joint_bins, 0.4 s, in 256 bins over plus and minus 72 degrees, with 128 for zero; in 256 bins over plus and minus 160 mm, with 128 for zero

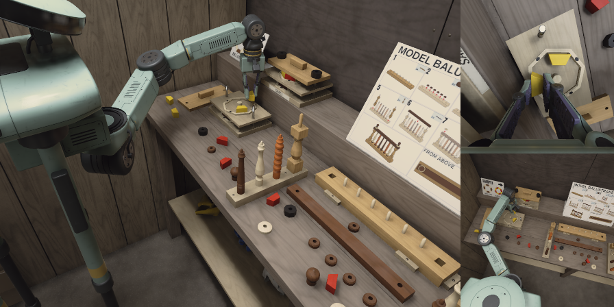R joints -52 103 80 66 82 105 97, 811 191 114, 0 0 -100, -92 39 0, 20. Torso joints 619. Base. Camera 113 -821 763, 41 68 -61, 86 -51 0

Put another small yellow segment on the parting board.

127 125 130 132 130 125 127 0 128 128 128 128
